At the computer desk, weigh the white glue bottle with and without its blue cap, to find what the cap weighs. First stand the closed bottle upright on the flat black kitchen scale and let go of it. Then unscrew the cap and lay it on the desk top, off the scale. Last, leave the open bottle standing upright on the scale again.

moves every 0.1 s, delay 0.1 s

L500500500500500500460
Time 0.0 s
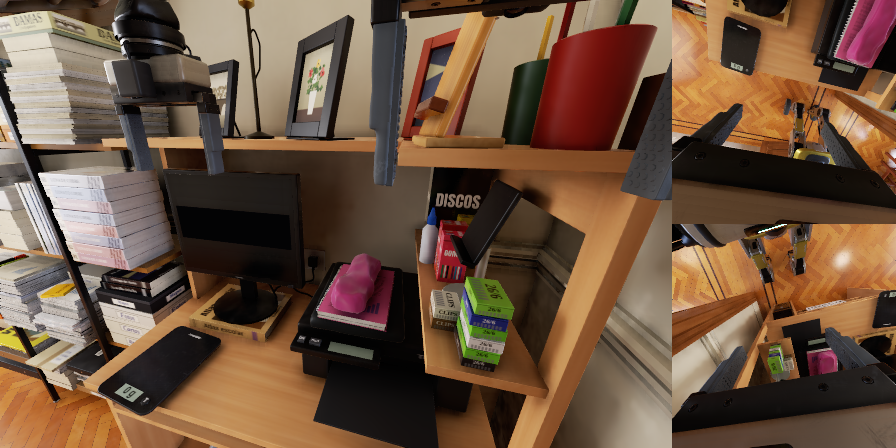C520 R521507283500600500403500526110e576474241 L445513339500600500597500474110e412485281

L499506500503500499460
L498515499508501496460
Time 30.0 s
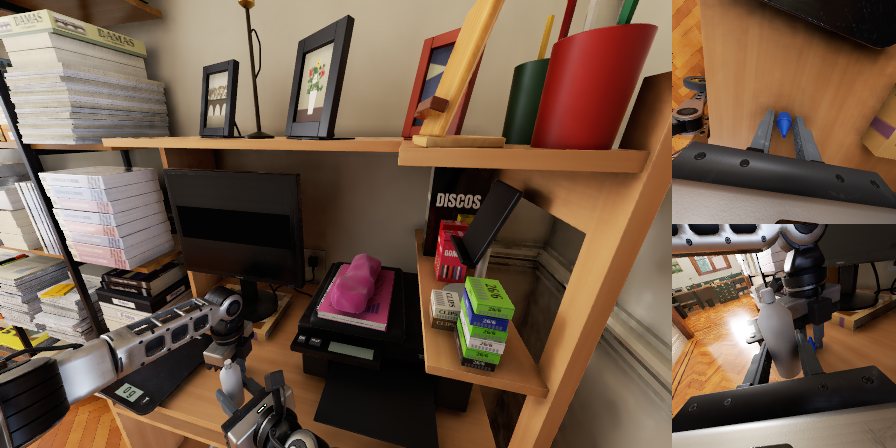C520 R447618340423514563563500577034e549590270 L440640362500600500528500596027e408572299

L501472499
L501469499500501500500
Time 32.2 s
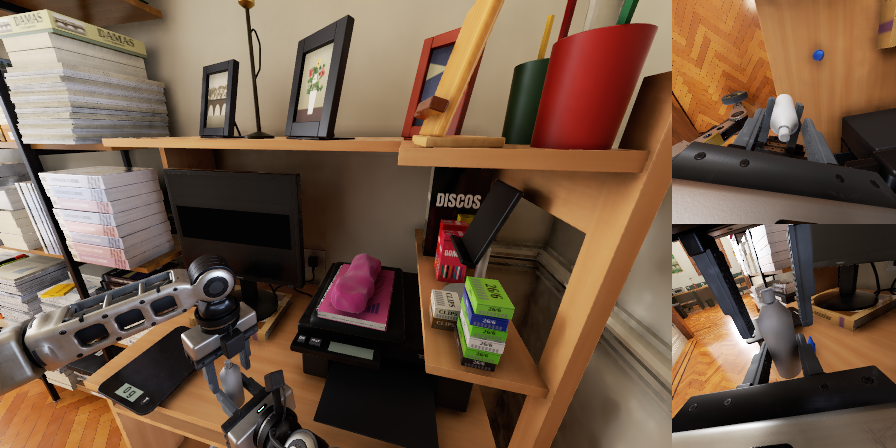C520 R447618340423514563563500577034e549590270 L450609338499600501564500577052e394561292

hold
L500499500500500500494
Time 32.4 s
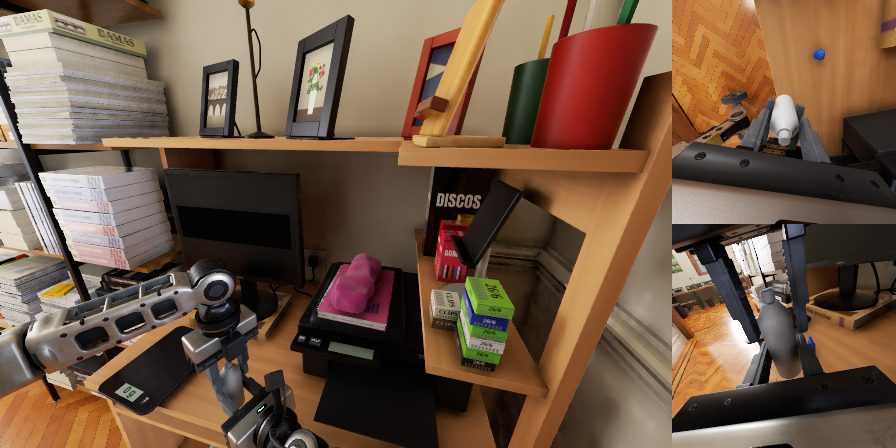C520 R447618340423514563563500577034e549590270 L450610338500600501564500577041e394562292

hold
L500499500500500500494
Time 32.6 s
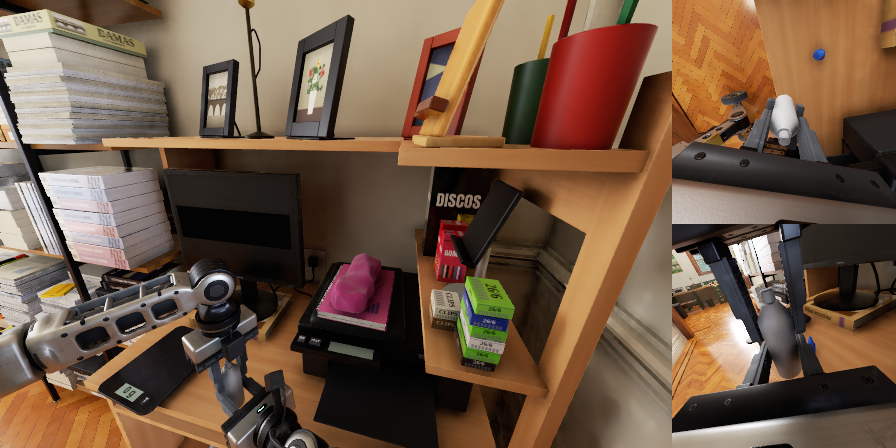C520 R447618340423514563563500578034e549590270 L450610338500600501564500577035e394562292

hold
hold
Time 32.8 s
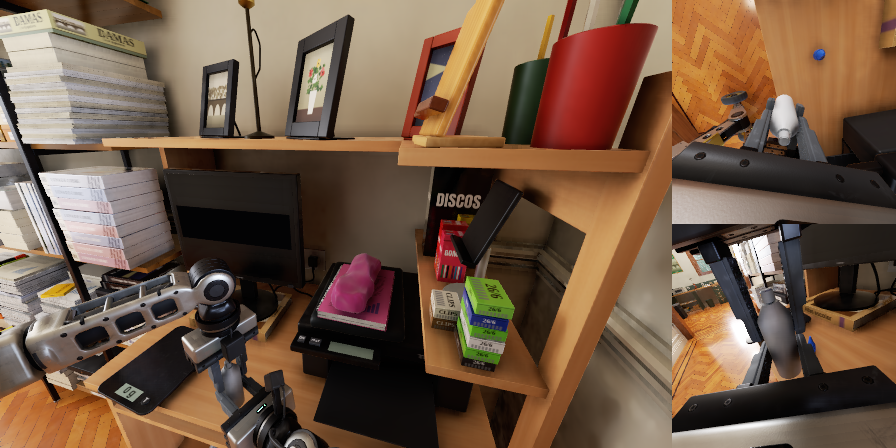C520 R447617340423514563563500578034e549590270 L450610338500600501564500577035e394562292

hold
R500500500500500500528
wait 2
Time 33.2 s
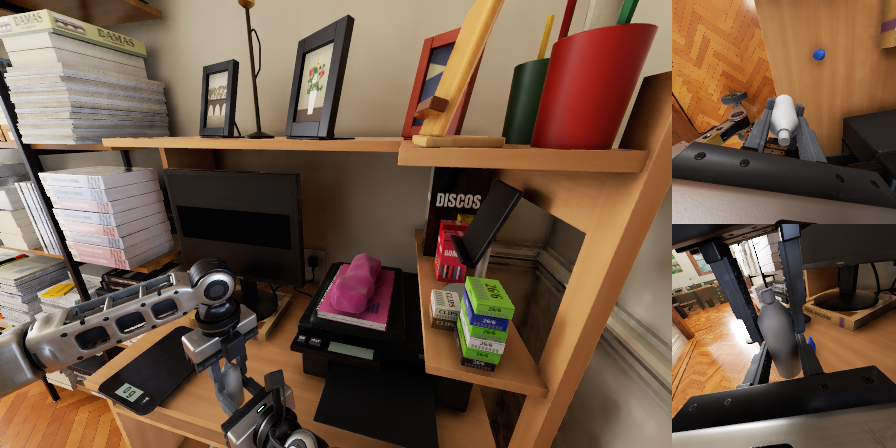C520 R447617340423514563563500578040e549590270 L450610338500600501564500577035e394562292

L500500500
R504499497
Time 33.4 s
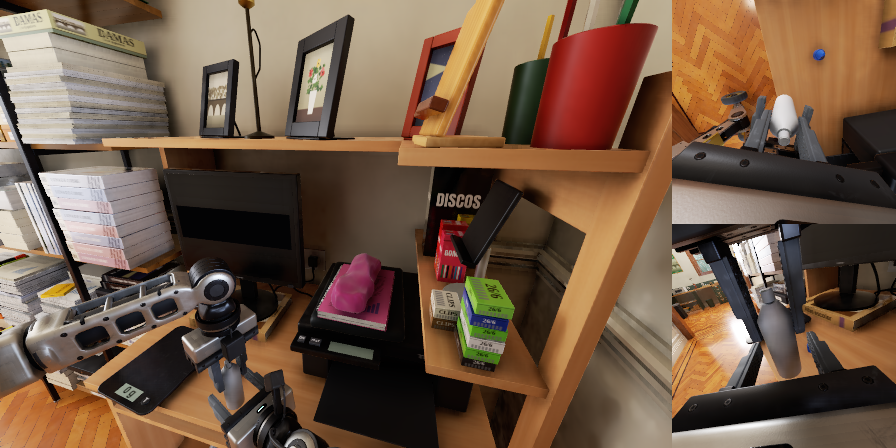C520 R447617340423514563563500578062e549590270 L450610338500600501564500577035e394562292

R511496491
R519494485
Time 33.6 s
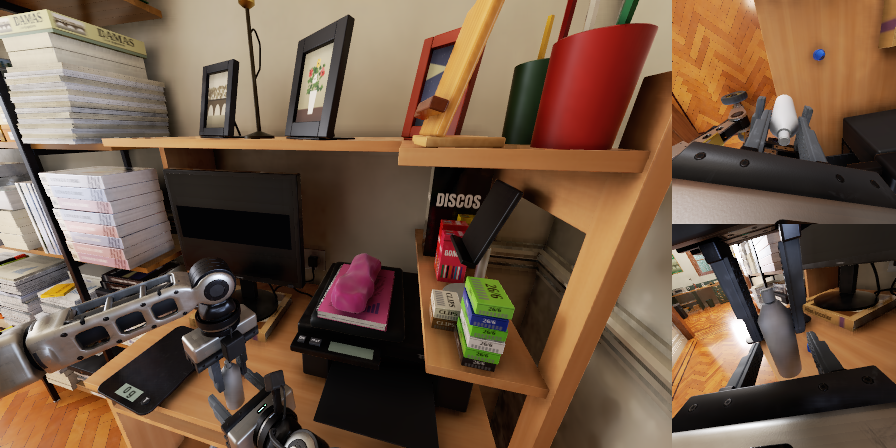C520 R448617340423514563563500577062e550590270 L450610338500600501564500577035e394562292

R526493479
R529492476 L496500502
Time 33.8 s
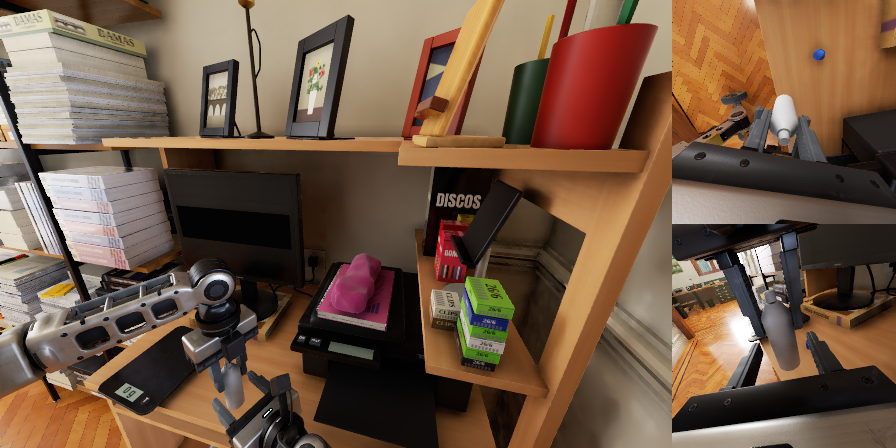C520 R451616337423514563563500577062e556588272 L450610338500600501564500577035e394562292

R528491477 L489499507
R524492480 L480499513
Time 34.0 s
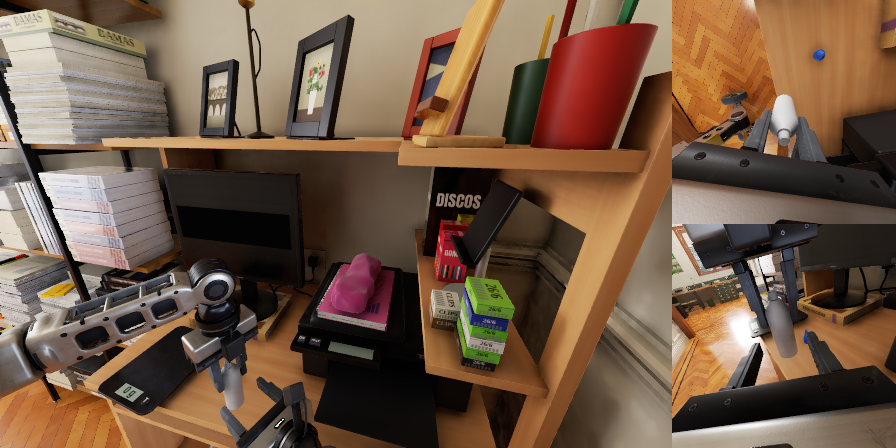C520 R458614331423514563563500577062e565587272 L449610338500600501564500577035e394562292

R519494485 L474500517
R512496491 L468500520
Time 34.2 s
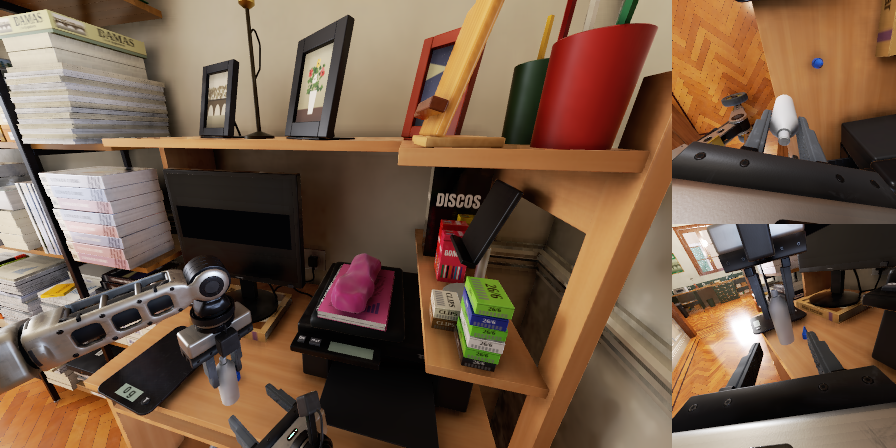C520 R462613328423514563563500577062e571585271 L447610340500600501564500577035e393561291

R504498496 L463500523
R500499499 L459500526
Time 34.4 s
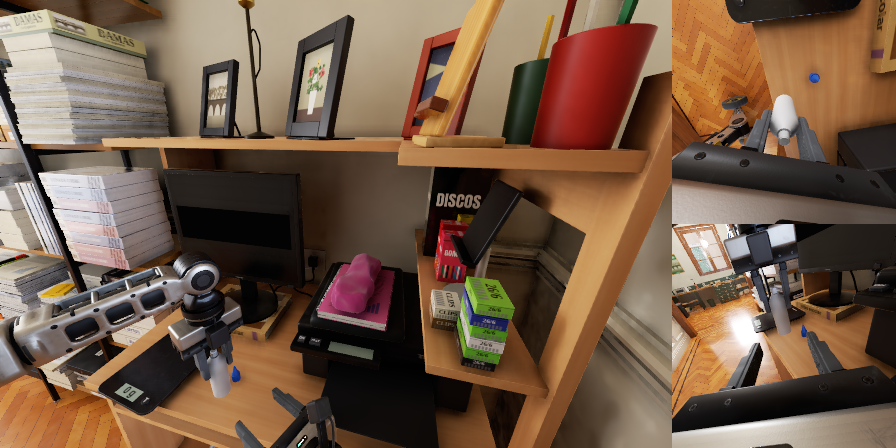C520 R466612325423514563563500577062e575585271 L439610345500600500564500577035e392560290

L458499527
L458500527e501493504
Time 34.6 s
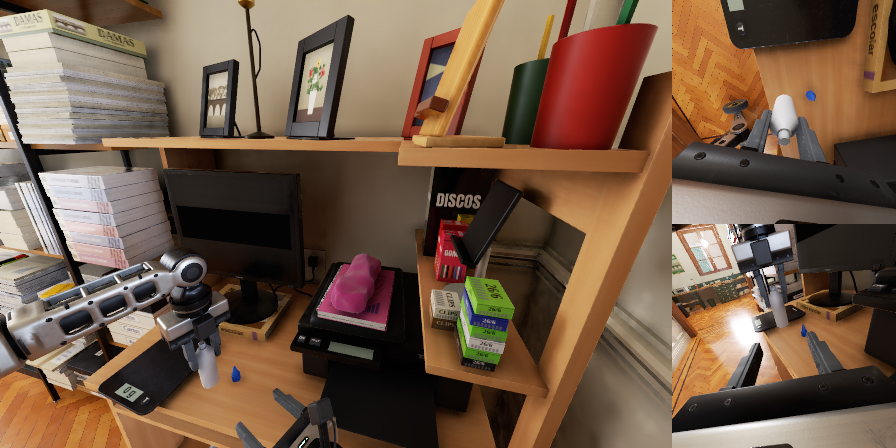C520 R466612324423514563563500577062e575585271 L430610350500600500564500577035e391559290

R500500500 L458501527
L458504527
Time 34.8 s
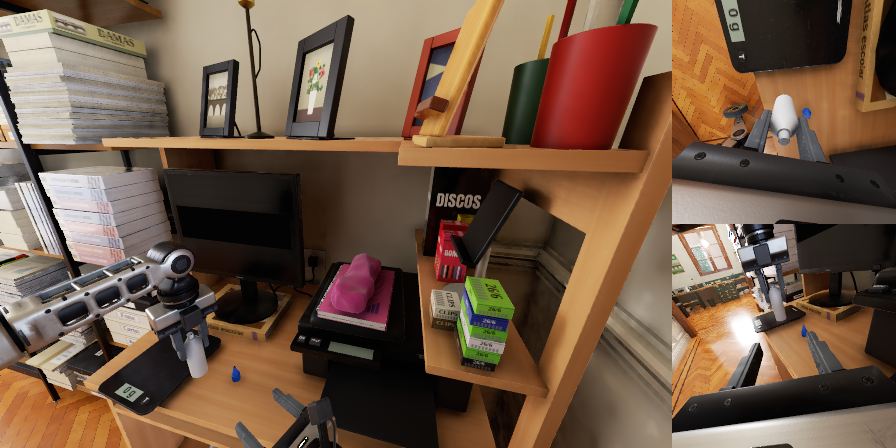C520 R466612324423514563563500577062e575585271 L421610356500600500564500577035e391558290

L461508526
L465511523
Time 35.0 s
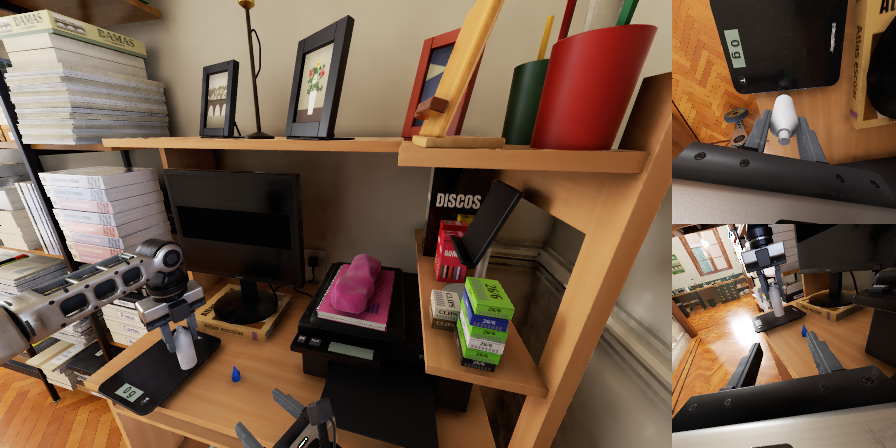C520 R466612324423514563563500578062e575585270 L412611362500600500564500577035e393557292

L471511519
L476509515
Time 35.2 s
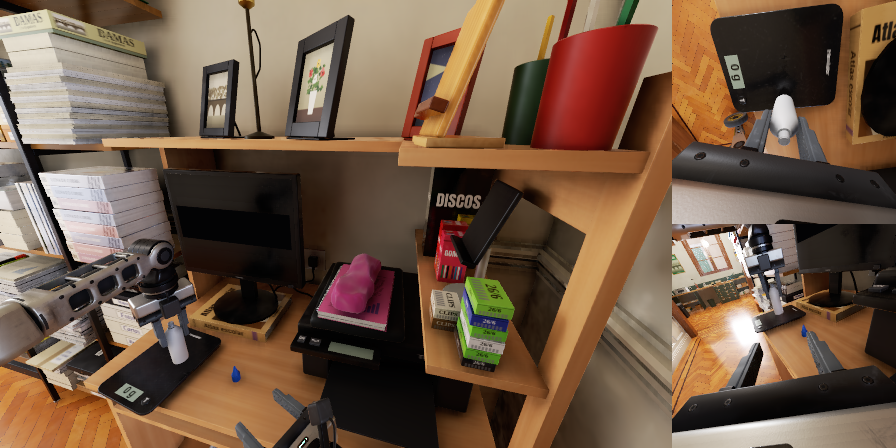C520 R466612324423514563563500577062e575585270 L404614367500600500564500577035e396558295

L482507512
L489505508
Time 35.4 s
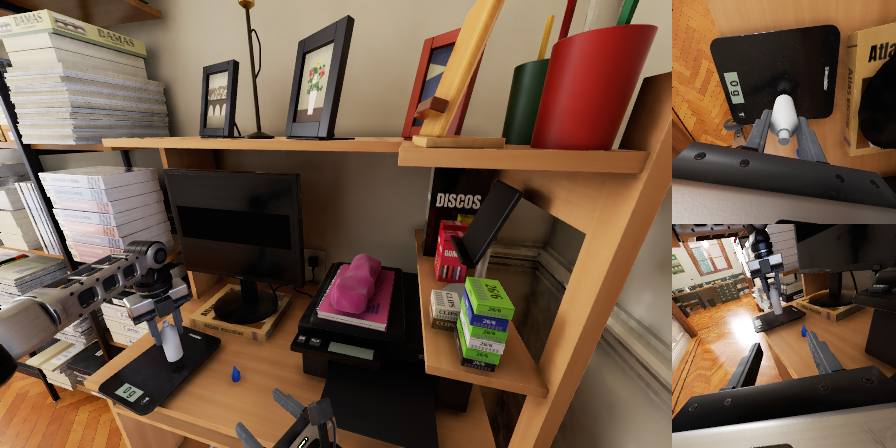C520 R466612324423514563563500577062e575585270 L399616370500600500564500577035e399558298

hold
hold
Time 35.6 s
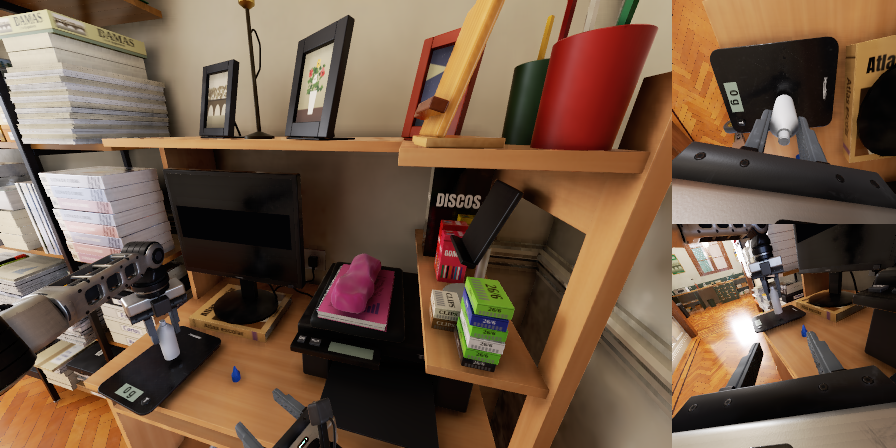C520 R466612324423514563563500577062e575585270 L396617372500600500564500577035e401558300

hold
hold
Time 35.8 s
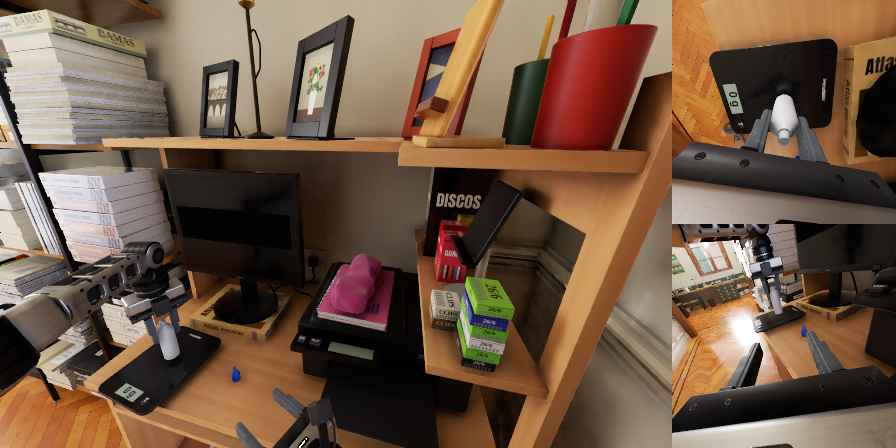C520 R466612324423514563563500578062e575585270 L396617372500600501564500577035e401558300

L500504500
L500507500
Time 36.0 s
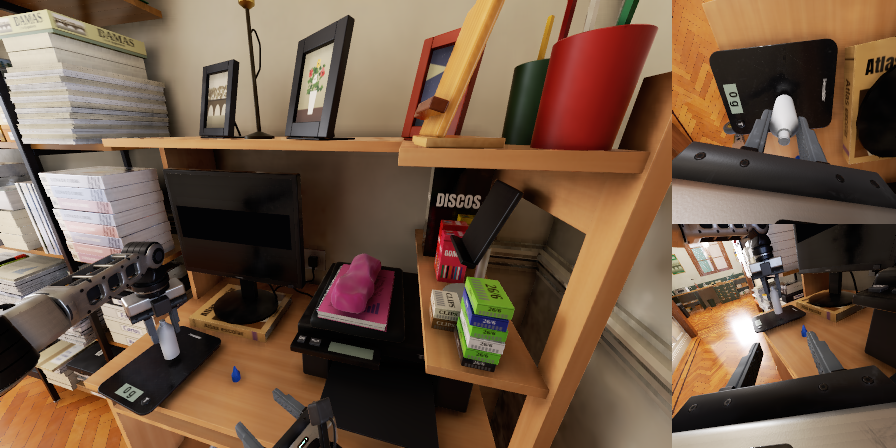C520 R466612324423514563563500578062e575585270 L396617372500600501564500577035e401558300

L500508500
L500507500
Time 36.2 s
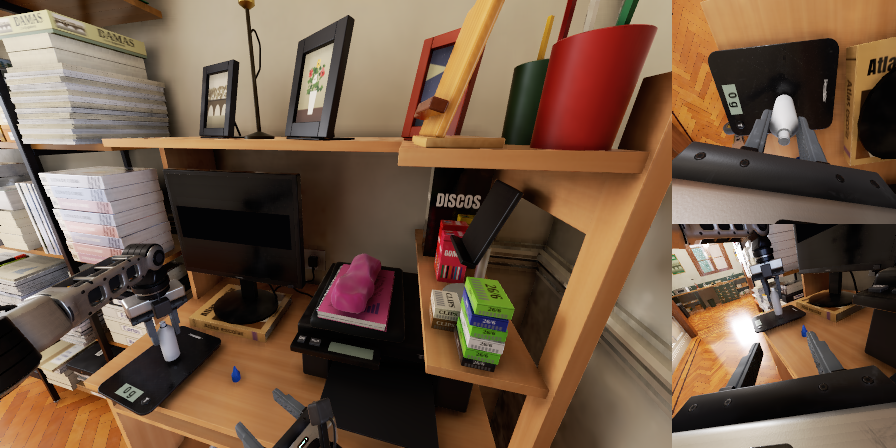C520 R466612324423514563563500578062e575585270 L396619372500600501564500577035e402559300

L500505500
hold
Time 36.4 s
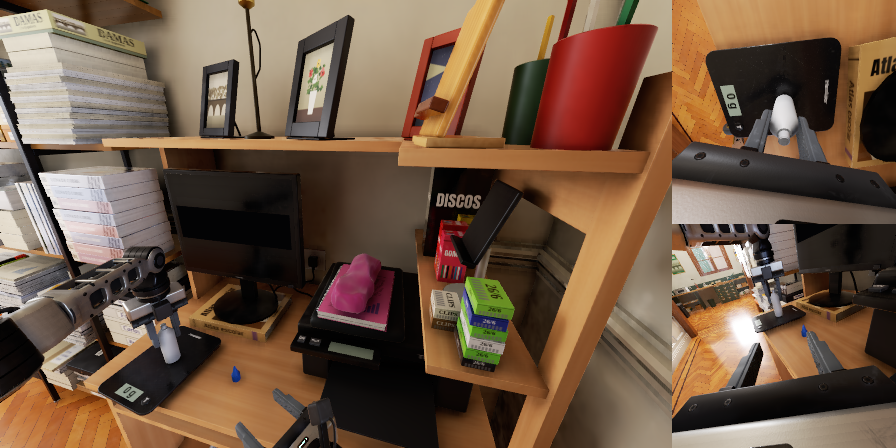C520 R466612324423514563563500578062e575585270 L396620372500600501564500577035e402559300

L500501500
L500500500500500500519
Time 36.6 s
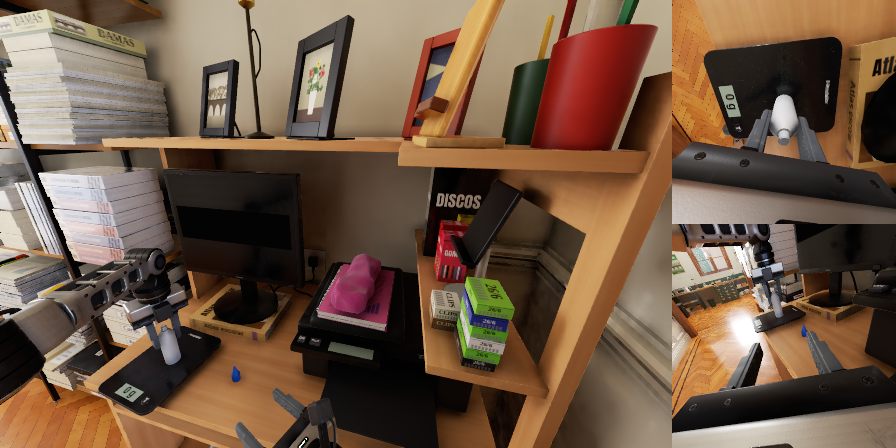C520 R466612324423514563563500578062e575585270 L396621372500600501564500577035e402559300

hold
hold
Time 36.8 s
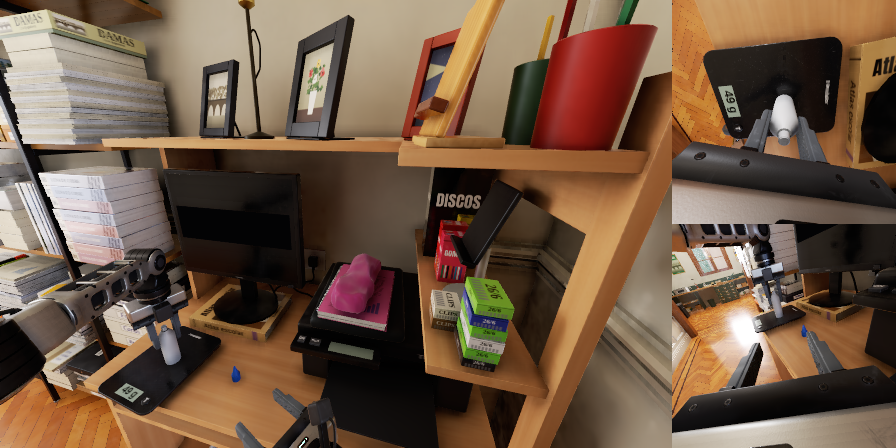C520 R466612324423514563563500578062e575585270 L396621372500600501564500577035e402560300

hold
hold
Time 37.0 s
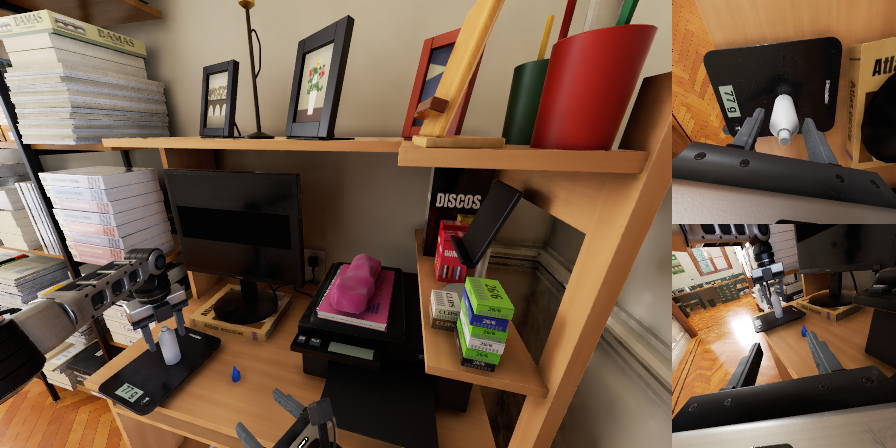C520 R466612324423514563563500578062e575585270 L396621372500600501564500577054e402559300

hold
L500490500
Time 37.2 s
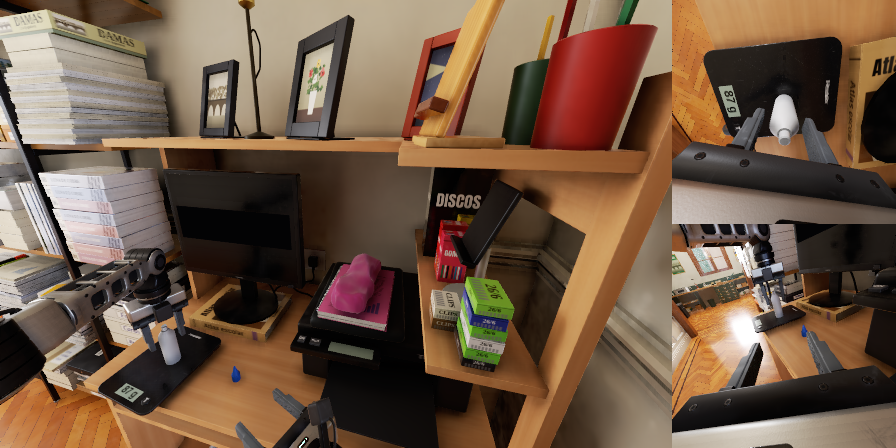C520 R466612324423514563563500578062e575585270 L396621372500600501564500577054e402559300

L500479500
L500468500
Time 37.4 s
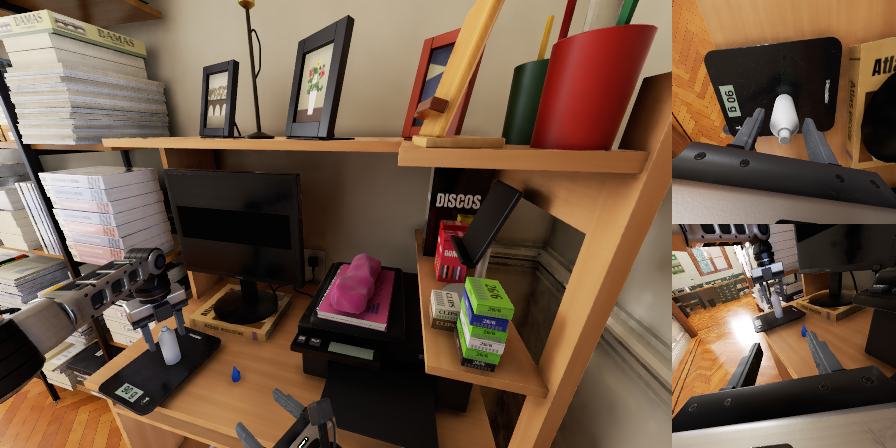C520 R466612324423514563563500578062e575585270 L396620372500600501564500577054e402559300

L500462499
L500455500
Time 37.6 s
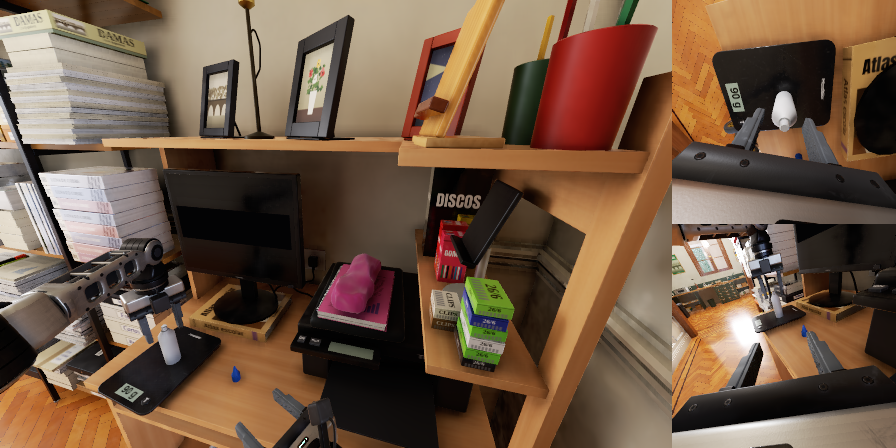C520 R466612324423514563563500578062e575585270 L396613372500600501564500577054e401557300

L501452500
L501454500
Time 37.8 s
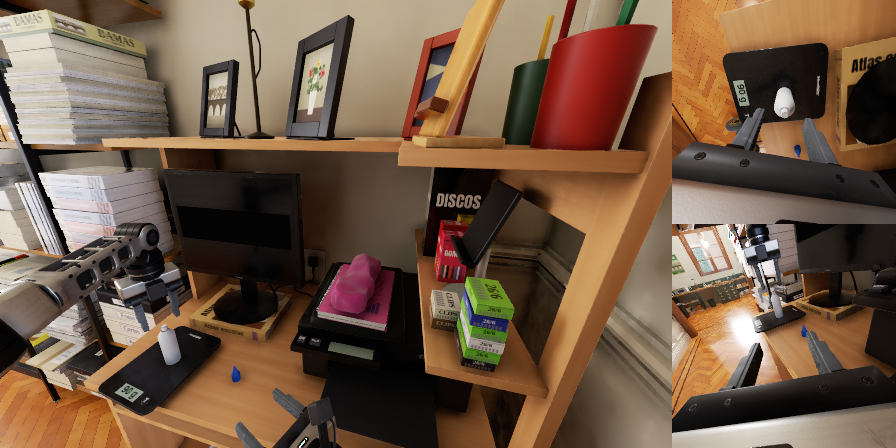C520 R466612324423514563563500578062e575585270 L396603372499600501564500577054e400553300

L500461499
L500471499e500485502
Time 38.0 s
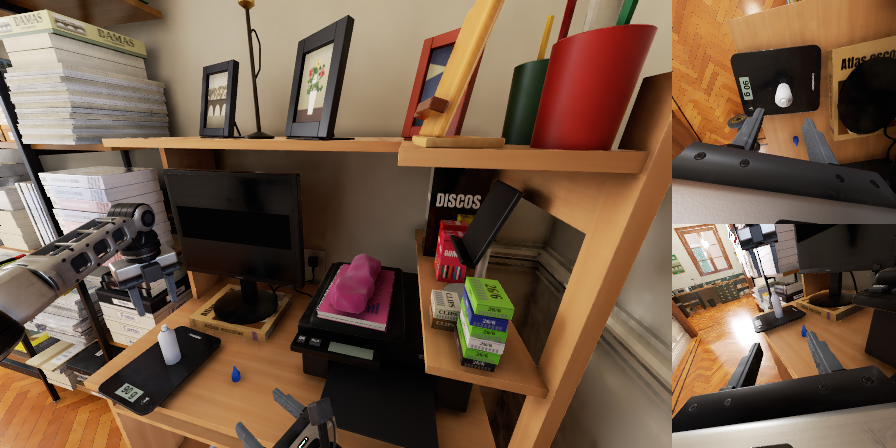C520 R466612324423514563563500578062e575585270 L396596372500600501564499577054e399550300

L500479500500500500500
L499488500
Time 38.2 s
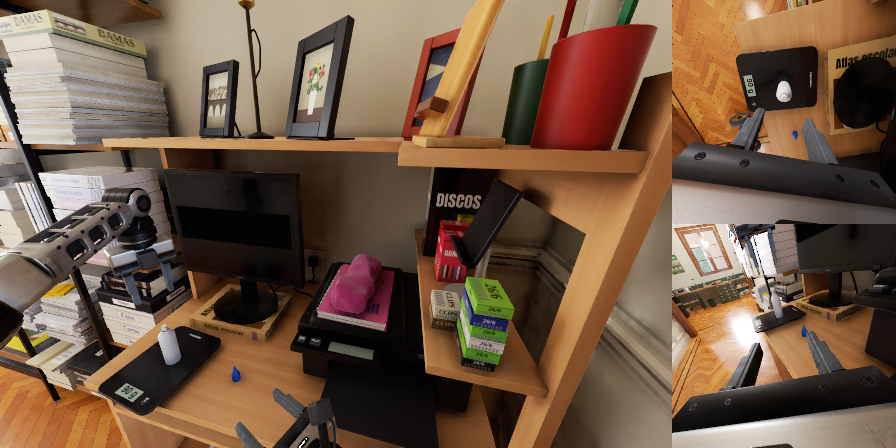C520 R466612324423514563563500578062e575585270 L396586372500600501564500577054e399547301

hold
hold
